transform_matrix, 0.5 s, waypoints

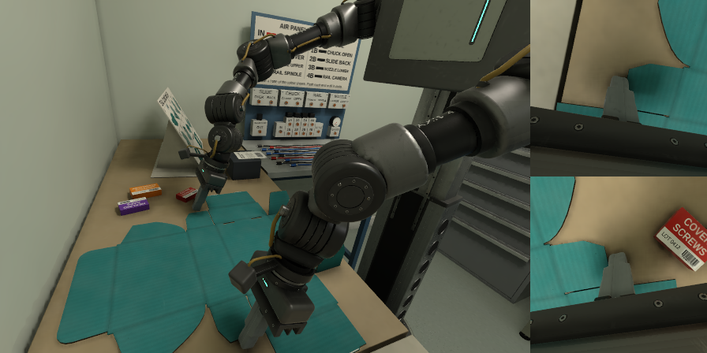R 627 -244 15, 37 -5 -93, -12 -99 1, 0. L 675 152 15, 37 -4 -93, -12 -99 0, 0. Base. Camera 812 351 394, -52 -75 -41, -84 53 10
right matrix: 0.921 -0.119 0.371 0.627 -0.107 -0.993 -0.052 -0.244 0.375 0.009 -0.927 0.015; gripper: 0.000
left matrix: 0.920 -0.121 0.373 0.675 -0.114 -0.993 -0.042 0.152 0.375 -0.003 -0.927 0.015; gripper: 0.000
base: 0.000 0.000 0.000

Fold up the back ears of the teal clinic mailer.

right matrix: 0.922 -0.116 0.370 0.628 -0.107 -0.993 -0.046 -0.235 0.373 0.003 -0.928 0.025
left matrix: 0.921 -0.122 0.371 0.675 -0.113 -0.992 -0.046 0.144 0.374 0.000 -0.928 0.026
